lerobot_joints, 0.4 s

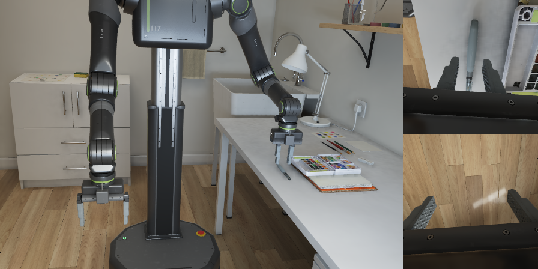R joints 28 4 42 5 -69 3, 532 -234 -15, 0 0 -100, 0 100 0, 110. L joints -19 30 99 29 -79 -4, 265 417 46, 0 0 -100, 7 100 0, 36. Torso joints 857. Camera 1510 -163 562, -93 19 -31, 19 98 5
{"right_j1.pos": 28.0, "right_j2.pos": 3.9, "right_j3.pos": 41.5, "right_j4.pos": 5.4, "right_j5.pos": -68.8, "right_j6.pos": 2.9, "right_grip.pos": 100, "left_j1.pos": -19.4, "left_j2.pos": 29.8, "left_j3.pos": 99.2, "left_j4.pos": 29.5, "left_j5.pos": -79.0, "left_j6.pos": -4.2, "left_grip.pos": 32, "t1.pos": 857.1}

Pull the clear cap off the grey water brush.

{"right_j1.pos": 28.0, "right_j2.pos": 3.9, "right_j3.pos": 41.6, "right_j4.pos": 5.4, "right_j5.pos": -68.8, "right_j6.pos": 2.9, "right_grip.pos": 100, "left_j1.pos": -18.1, "left_j2.pos": 27.1, "left_j3.pos": 92.5, "left_j4.pos": 27.5, "left_j5.pos": -74.5, "left_j6.pos": -7.4, "left_grip.pos": 32, "t1.pos": 857.1}
